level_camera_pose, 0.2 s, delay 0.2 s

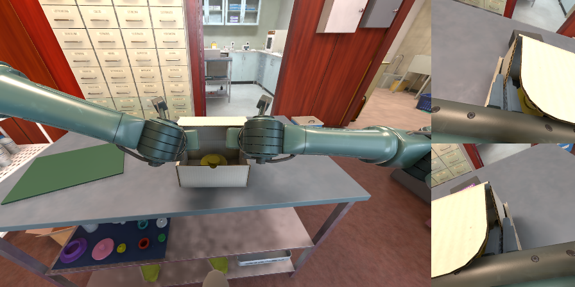R 85 259 393, 4 57 82, 100 4 -7, 3. L -100 260 385, -5 57 82, 100 -4 9, 3. Base. Head 0 34. Camera 407, 0 56 83, 100 0 0
R521565348504557582600504493003 L475565346495557582600496509003 B500500500 E500500

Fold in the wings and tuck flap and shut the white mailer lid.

R522568346505545589600504493005 L475568345495546589599495509005
